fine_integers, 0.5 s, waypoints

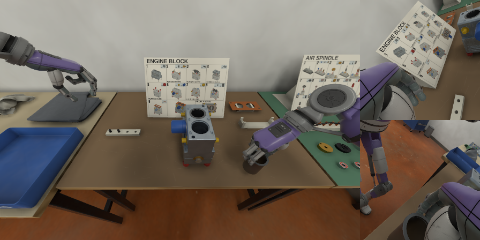R 376 -257 899, 0 0 -100, -26 97 0, 47, tips 15 16 124, 24 78 125, 6 76 125, -10 42 56. L 526 323 1042, -1 0 -100, -71 70 0, 38, tips 15 -20 124, 24 -73 125, 6 -73 125, -10 -40 66. Base. Head 0 45. Camera 182 0 1265, 71 0 -71, 0 -100 0
37563,-25720,89852,4036,-31114,4,4659,1505,1555,12422,2413,7782,12543,619,7646,12524,-982,4219,5643,52567,32267,104238,12151,-28903,-37,3781,1511,-2033,12429,2364,-7317,12541,633,-7310,12493,-988,-4021,6643,0,0,0,0,7847

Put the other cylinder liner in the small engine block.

38131,-24194,101237,2729,-31298,2,3182,1713,4378,11764,2233,6339,12293,587,6026,12025,-976,4149,5689,52554,32277,104243,12151,-28905,-35,3797,1522,-2076,12422,2362,-7261,12540,636,-7317,12489,-986,-4022,6652,1,-4,0,0,7830
